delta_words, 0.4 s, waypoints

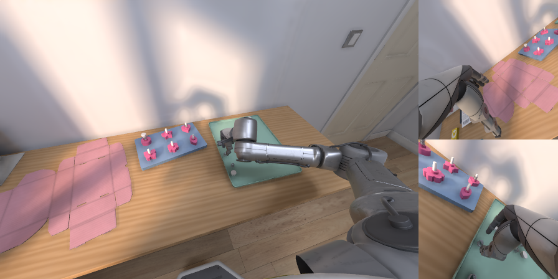R 78 546 492, 1 100 0, -27 0 96, 18, tips 15 26 134, 17 74 136, 7 47 80, -11 44 71. L -566 271 106, 0 100 0, 26 0 -97, 104, tips 9 10 133, 25 -112 135, 7 -113 135, -11 -113 131. Base. Head -15 44. Camera 596, 0 70 71, 100 0 0

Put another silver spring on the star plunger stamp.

R down 23 close 9t501505500i500492500m500500500r500500500 L left 1 tipaway 0 B500500500
